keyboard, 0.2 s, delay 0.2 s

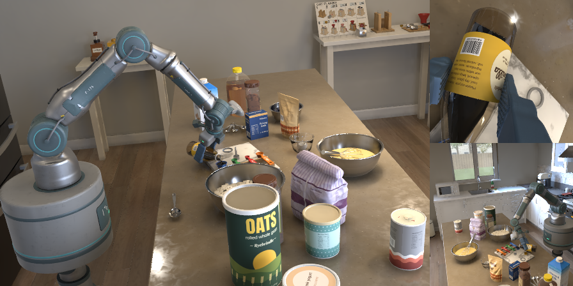R -97 792 1841, -19 80 58, 68 -32 66, 61. Base. Camera 853, -4 39 92, 100 10 0

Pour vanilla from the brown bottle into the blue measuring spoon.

> a1 x11
